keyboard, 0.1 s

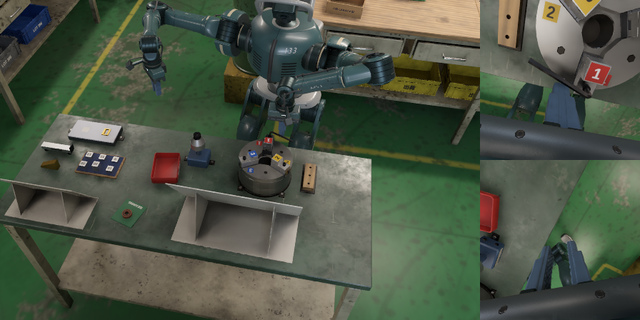R -317 1120 1342, -1 100 -1, -50 1 87, 22. L 163 1158 1153, 0 100 1, -99 -1 16, 0. Base. Camera 1326, 1 75 66, 100 -1 0

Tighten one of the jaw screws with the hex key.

L> a9 s9
